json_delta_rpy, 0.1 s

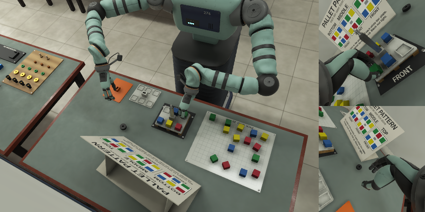R 561 -250 149, -5 14 -99, 94 34 0, 38, tips 13 14 104, 18 65 105, 3 64 105. L 481 66 48, 2 0 -100, -100 -2 -2, 20, tips 13 -24 104, 18 -56 105, 4 -57 105. Base. Camera 1024 313 1008, -46 -32 -83, -43 89 -11

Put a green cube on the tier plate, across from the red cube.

{"right": {"grip": 0.48}, "left": {"grip": 0.06, "thumb": {"thumb_x": 1.0, "thumb_y": -2.8, "thumb_z": -1.2}, "index": {"index_x": -0.2, "index_y": 1.1, "index_z": -0.1}}}
